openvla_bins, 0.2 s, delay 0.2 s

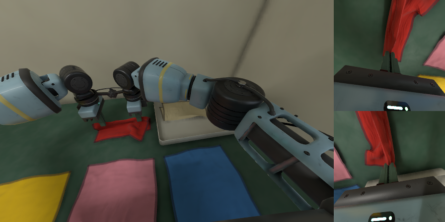R -126 32 513, -1 71 70, -17 -69 70, 2. L -278 51 493, 0 71 70, 18 69 -70, 2. Base. Head -5 45. Camera 446, 0 -71 -71

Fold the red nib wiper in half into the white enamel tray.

127 130 135 128 128 128 0 127 130 136 128 128 128 0 128 128 128 128 128
